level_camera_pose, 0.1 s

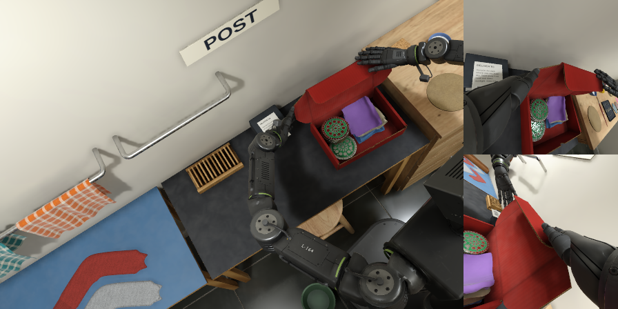R 251 1299 758, -40 91 9, -89 -41 21, 25, tips 47 87 63, 23 120 82, 3 129 85, -14 122 82, -33 103 72. L 1 1283 574, 95 29 13, 28 -54 -79, 26, tips 47 -87 62, 22 -123 79, 4 -129 85, -15 -122 81, -33 -104 71. Base. Camera 1502, -18 92 35, 98 19 0
R563825439460591509411459521025t500500500i500500500m500500500r500500500l500500500 L500821394595529513528446421026t500500500i500500500m500500500r500500500l500500500 B500500500

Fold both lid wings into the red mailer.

R564828439464593507409463520011i501475517m501497502 L502820393595529514529445421024i500502503l500501501
